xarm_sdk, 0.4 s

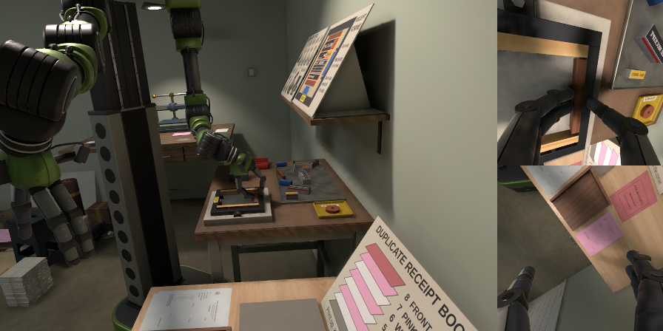R 529 -682 253, 0 0 -100, 100 0 0, 126, tips 0 -75 146, 12 74 147, -12 74 147. L 473 21 51, 31 17 -94, 81 46 35, 18, tips 0 18 145, 12 -17 147, -12 -17 147. Base. Camera 1013 -891 473, -50 82 -29, 86 50 -7
right.set_servo_cartesian([529.4, -682.3, 252.8, -179.9, -0.1, 90.0])
right.set_gripper_position(850)
right.move_thumb(0.0, -74.9, 145.6)
right.move_index(11.5, 73.6, 146.7)
right.move_middle(-11.5, 73.6, 146.7)
left.set_servo_cartesian([473.0, 21.4, 51.5, 159.4, 0.0, 119.7])
left.set_gripper_position(119)
left.move_thumb(0.0, 17.9, 145.4)
left.move_index(11.5, -16.9, 146.5)
left.move_middle(-11.5, -16.9, 146.6)
base.move(0.0, 0.0, 0.0)

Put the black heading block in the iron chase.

right.set_servo_cartesian([529.4, -682.5, 252.6, -179.8, -0.1, 90.0])
left.set_servo_cartesian([468.7, 18.7, 65.2, 165.0, -0.1, 119.7])
left.set_gripper_position(121)
left.move_thumb(0.0, 17.8, 145.0)
left.move_index(11.5, -17.0, 146.5)
left.move_middle(-11.5, -17.0, 146.6)
base.move(0.0, 0.1, 0.0)
